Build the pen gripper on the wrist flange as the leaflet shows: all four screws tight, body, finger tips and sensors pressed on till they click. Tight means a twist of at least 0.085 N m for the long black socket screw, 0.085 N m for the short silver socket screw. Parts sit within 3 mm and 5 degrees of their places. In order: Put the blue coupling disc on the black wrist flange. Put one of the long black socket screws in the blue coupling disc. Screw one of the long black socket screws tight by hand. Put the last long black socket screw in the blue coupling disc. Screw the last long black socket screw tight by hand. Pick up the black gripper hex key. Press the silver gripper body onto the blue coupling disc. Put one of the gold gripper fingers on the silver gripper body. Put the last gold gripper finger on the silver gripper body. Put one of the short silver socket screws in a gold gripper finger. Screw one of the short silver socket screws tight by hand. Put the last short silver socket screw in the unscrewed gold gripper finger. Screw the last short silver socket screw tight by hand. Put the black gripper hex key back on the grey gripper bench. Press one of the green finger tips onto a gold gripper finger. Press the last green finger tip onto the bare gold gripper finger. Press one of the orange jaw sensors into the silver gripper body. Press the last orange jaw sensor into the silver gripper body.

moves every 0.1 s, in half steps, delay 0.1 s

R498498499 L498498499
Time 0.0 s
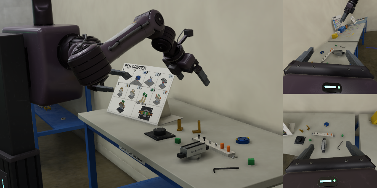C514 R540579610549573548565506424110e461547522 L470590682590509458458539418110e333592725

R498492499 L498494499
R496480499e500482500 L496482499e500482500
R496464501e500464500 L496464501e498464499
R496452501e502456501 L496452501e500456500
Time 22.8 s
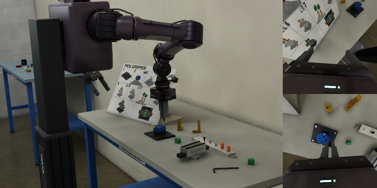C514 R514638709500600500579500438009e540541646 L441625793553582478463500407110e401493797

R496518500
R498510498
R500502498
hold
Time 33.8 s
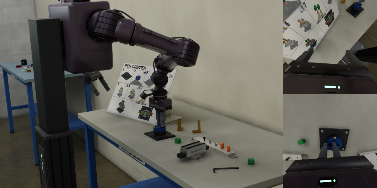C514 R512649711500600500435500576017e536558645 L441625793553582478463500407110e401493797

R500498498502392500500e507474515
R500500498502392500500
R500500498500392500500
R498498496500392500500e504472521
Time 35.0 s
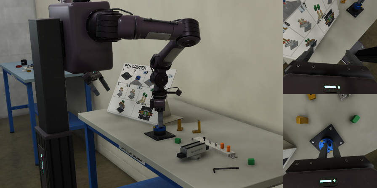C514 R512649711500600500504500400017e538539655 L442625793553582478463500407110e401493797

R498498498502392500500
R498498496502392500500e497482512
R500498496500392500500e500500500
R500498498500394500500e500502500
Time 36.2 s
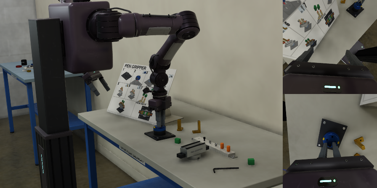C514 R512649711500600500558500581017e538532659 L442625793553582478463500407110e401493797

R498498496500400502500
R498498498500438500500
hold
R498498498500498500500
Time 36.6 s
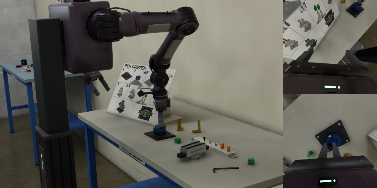C514 R512649711500600500494500600017e537529661 L442625793553582478463500407110e401493797

R500498498502500500483
hold
R500500496500500500500
hold
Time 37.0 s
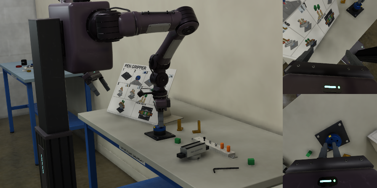C514 R512649711500600500493500600017e537529661 L442625793553582478463500407110e401493797

R498498498
hold
R498498498500508500500
R498498498500546500500
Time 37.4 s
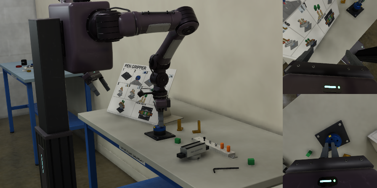C514 R512649711500600500493500600009e537529661 L442625793553582478463500407110e401493797

R498498498500586500500
R498498498500604500500
R498498498502608500500
R498498498502608500500
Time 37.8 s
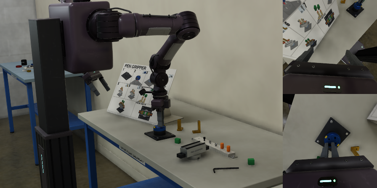C514 R512649711500600500546500589009e538535658 L442625793553582478463500407110e401493797

R498498498500608500500
R498500498500608500500
R498500498502608500500
R498500498502608500500
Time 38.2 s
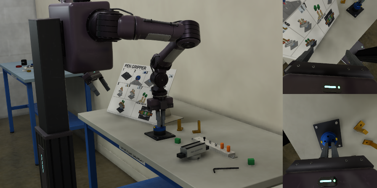C514 R512649711500600500597500526009e539542652 L442625793553582478463500407110e401493797

R498500498500608500500
R500500498500606500500
R500500498500608500500
R500500498500608500500
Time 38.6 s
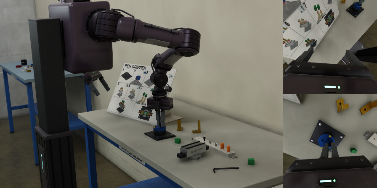C514 R512649711500600500589500455009e538550648 L442625793553582478463500407110e401493797

R500500498500608500500e495522493
R500500498500608500500e498508500
R500500498500608500500e498504502
R500500498500608498500e500498504
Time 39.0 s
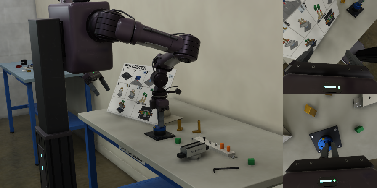C514 R512649711500600500528500404009e537554646 L441625793553582478463500407110e401493797

R500500498500608498500e500500504
R500500498500606500500e500500504
R500500498500606500500e500500502
R500500498500608500500e500498502
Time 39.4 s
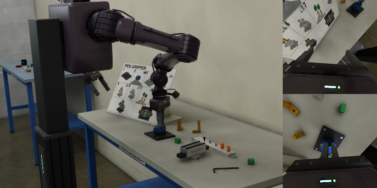C514 R512649711500600500440500420009e537554646 L441625793553582478463500407110e401493797

R500500498500608500500e500500502
R498500498500608500500e500500502
R498500496500608500500e500502500
R498500498500608500500e498506500
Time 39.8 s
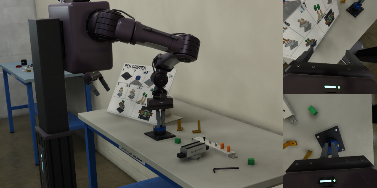C514 R512649711500600500400500490009e537554646 L441625793553582478463500407110e401493797

R498500498500608500500e498504502
R498500498500608500500
R498500498500600500500e495518493
R498500498500562500500
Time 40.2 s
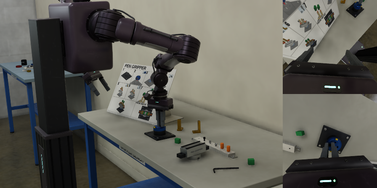C514 R512649711500600500426500567009e536556646 L442625793553582478463500407110e401493797

R498500498500522500500
hold
hold
R498500498500498500514
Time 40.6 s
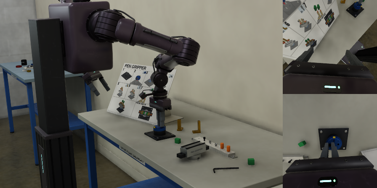C514 R512649711500600500447500585009e536557645 L442625793553582478463500407110e401493797

R498500498500498500508
hold
hold
hold
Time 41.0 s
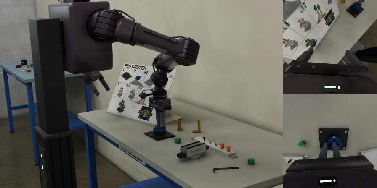C514 R512650711500600500447500585016e536557645 L442625793553582478463500407110e401493797

R500498496
R500498496502494500500
R500498498502454500500
R500498498500414500500
R498498500500396500500e506474517
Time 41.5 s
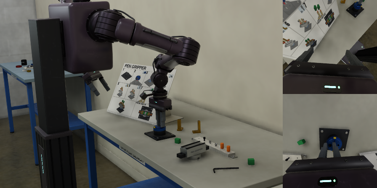C514 R512650711500600500435500576017e536557645 L441625793553582478463500407110e401493797

R498500498500392500500
R498498498500392500500e506470517
R500498496500392500500
R500498496500392500500e504470519
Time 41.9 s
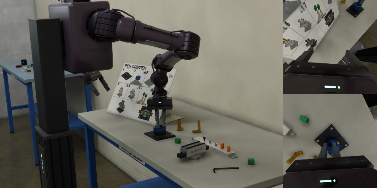C514 R512650711500600500400500505017e538551648 L441625793553582478463500407110e401493797

R498500498500392500500
R498498498502392500500e502468520
R498498498500392500500
R500498498500392500500
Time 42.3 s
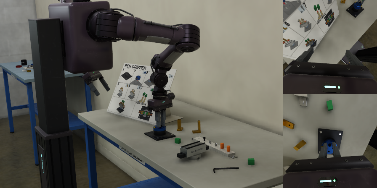C514 R512650711500600500429500429017e538544652 L442625793553582478463500407110e401493797

R500500498500392500500e498470524
R500498498502394500500
R498498498502394500500e496466524
R498498496500392500500e496476518
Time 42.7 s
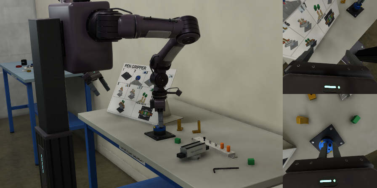C514 R512650711500600500504500400017e538537656 L441625793553582478463500407110e401493797

R500498498500392500500e497486512
R500500498500392500500e500496502
R500498498500392500500e500506498
R498498498500392500500e500502500
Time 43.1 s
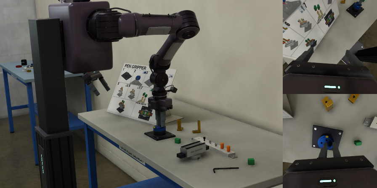C514 R512649711500600500576500435017e538533659 L441625793553582478463500407110e401493797

R500500498502392500500e500500500
R498500498500392500500e500502500
R500498496500394500500e500500500
R500498498500392500500e500500500
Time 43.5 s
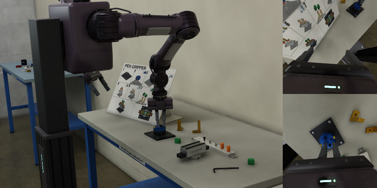C514 R512650711500600500599500513017e538533658 L442625793553582478463500407110e401493797

R498500498500392500500e500498502
R498500498500392500500e500496502
R498498498500392500500
R500498498500392500500
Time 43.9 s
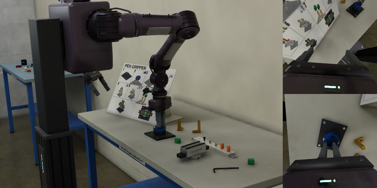C514 R512650711500600500558500581017e538533659 L442625793553582478463500407110e401493797

R498500498500400500500
R498498498500438500500
hold
hold
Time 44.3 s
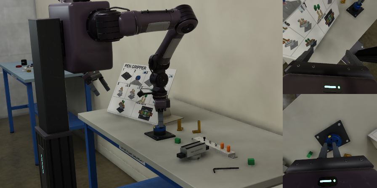C514 R512649711500600500494500600017e536527663 L441625793553582478463500407110e401493797

R500500496500500500483
hold
hold
hold
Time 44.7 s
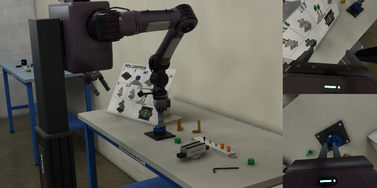C514 R512650711500600500493500600017e536527663 L442625793553582478463500407110e401493797

hold
hold
R498498498500508500500
R498498498502546500500
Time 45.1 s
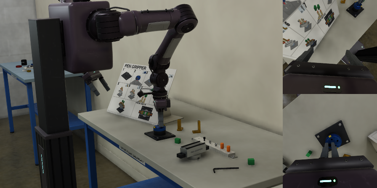C514 R512650711500600500493500600009e536527663 L441625793553582478463500407110e401493797

R498498498502586500500
R498498498500604500500
R498498498500608500500
R498498498502608500500
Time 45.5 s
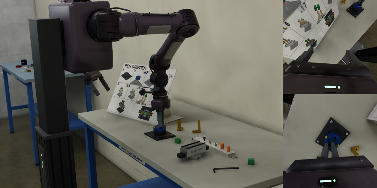C514 R512650711500600500546500589009e538533659 L442625793553582478463500407110e401493797

R498498498502608500500
R498498498500608500500
R498498498500608500500
R498498498502608500500
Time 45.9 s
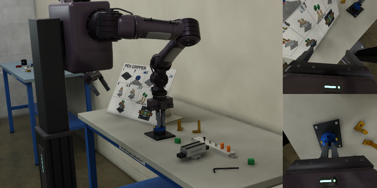C514 R512650711500600500593500536009e539541654 L442625793553582478463500407110e401493797

R498498498502608500500
R500498498500608500500e497526490
R500500498500608500500
R500500498500608500500
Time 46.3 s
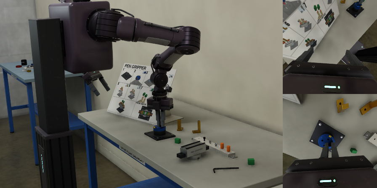C514 R512650711500600500589500455009e538547650 L442625793553582478463500407110e401493797

R500500498500608500500
R500500498500608500500
R500500498500606500500e494518495
R500500498500606500500e498504502
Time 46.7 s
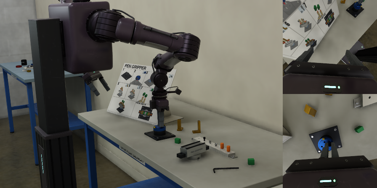C514 R512650711500600500517500401009e537554646 L441625793553582478463500407110e401493797

R500500498500608500500e500500502
R500500498500608500500e500498504
R498500498500608500500e500500504
R498500498500608500500e500498504
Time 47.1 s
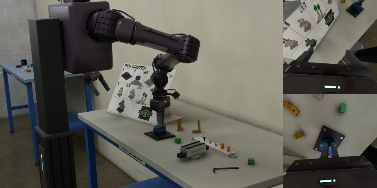C514 R512650711500600500440500420009e537555646 L441625793553582478463500407110e401493797

R498500498500608500500e498504502
R498500498500608500500e500500504
R498500498500608500500e500500502
R498500498500608500500e500498504
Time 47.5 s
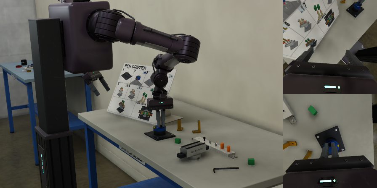C514 R512650711500600500400500491009e537555646 L441625793553582478463500407110e401493797

R498500498500608500500
R498500498500608500500
R498500498500600500500e493522493
R498498498500562500500
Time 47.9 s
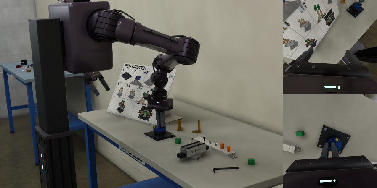C514 R512650711500600500426500567009e536557645 L442625793553582478463500407110e401493797

hold
hold
hold
R498498498500500500514
R498498498500500500508
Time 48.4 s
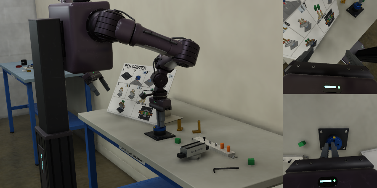C514 R512650711500600500447500585009e535558645 L442625793553582478463500407110e401493797

hold
hold
R500500498502476500500
R500500498502432500500
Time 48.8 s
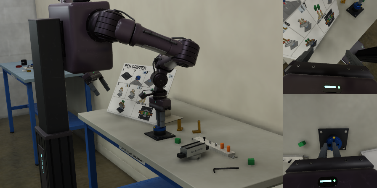C514 R512650711500600500445500583017e535558645 L441625793553582478463500407110e401493797

R500498496500402500500
R500498498500392500500e508470517
R498500498500392500500
R498498498500392500500
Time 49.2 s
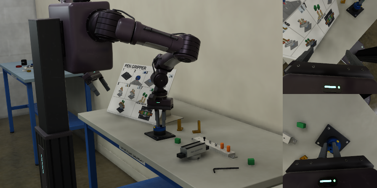C514 R512650711500600500403500525017e537554646 L442625793553582478463500407110e401493797

R498498496500392500500e506468517
R500498496500392500500
R500498498500394500500
R498500498500392500500
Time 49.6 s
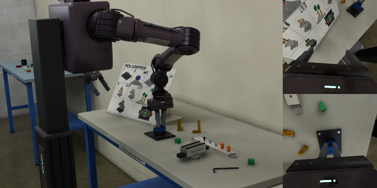C514 R512650711500600499416500446017e538548650 L441625793553582478463500407110e401493797

R498500498500392500500e502468520
R500498498502392500500
R500498498502392500500
R500498498500394500500e498466524
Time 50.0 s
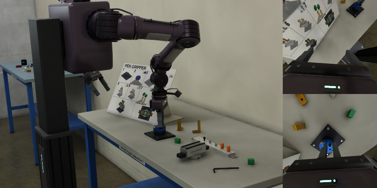C514 R512650711500600500484500401017e539541654 L441625793553582478463500407110e401493797

R498498496500394500500
R498498498500392500500
R498500498500392500500e497484514
R500498498500392500500e500500500
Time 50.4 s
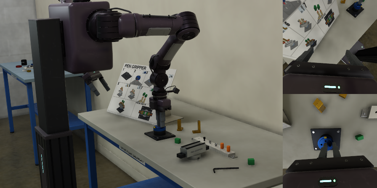C514 R512650711500600500553500415017e538534658 L442625793553582478463500407110e401493797

R500498496502392500500e500502498
R500500496502392500500e500498500
R498500498500392500500e500504500
R500498500500392500500e497502506
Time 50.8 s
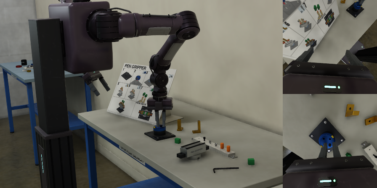C514 R512650711500600500600500492017e538533658 L442625793553582478463500407110e401493797

R500498498500394500500e500500500
R500498498500392500500e500506498
R498500496500392500500e497500506
R498500496500392500500e500496502
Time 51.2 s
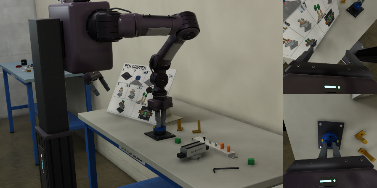C514 R512650711500600500574500568017e538534658 L441625793553582478463500407110e401493797

R498498498500392500500
R498498498500392500500
R500498500500416500500
R500500498500462500500
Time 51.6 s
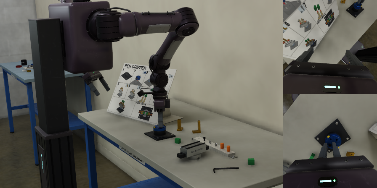C514 R512650711500600500502500600017e537530661 L442625793553582478463500407110e401493797

hold
hold
R498498496500500500483
hold
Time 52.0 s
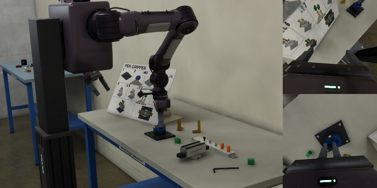C514 R512650711500600500493500600017e536529662 L442625793553582478463500407110e401493797

hold
hold
hold
hold
hold
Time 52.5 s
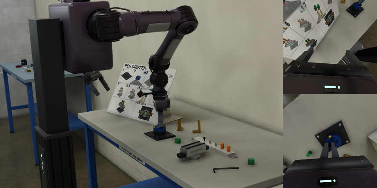C514 R512650711500600500493500600009e536529662 L441625793553582478463500407110e401493797

hold
R500500498500524500500
R500500498500568500500
R500500498502600500500
R500500498502608500500
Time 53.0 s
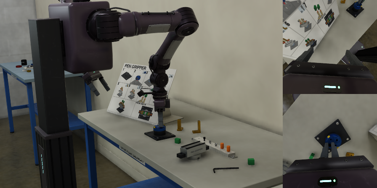C514 R512650711500600500507500600009e537531661 L441625793553582478463500407110e401493797

R500500498500608500500
R500500498500608500500
R500500498500608500500
R498500498500606500500
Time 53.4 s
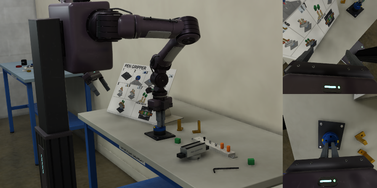C514 R512650711500600500584500554009e538539655 L441625793553582478463500407110e401493797

R498500498500606500500
R498500498500608500500
R498500498500608498500
R498500498500608498500
